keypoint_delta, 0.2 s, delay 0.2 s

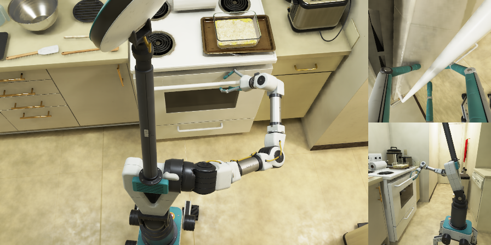R 215 1529 1057, -57 70 44, 7 57 -82, 57, tips 0 -34 199, 31 18 199, -31 18 199. Base. Camera 2298, -1 88 47, 100 1 0

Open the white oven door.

R500500501502521470497480528t500518500i484490500m516490500 B500500500
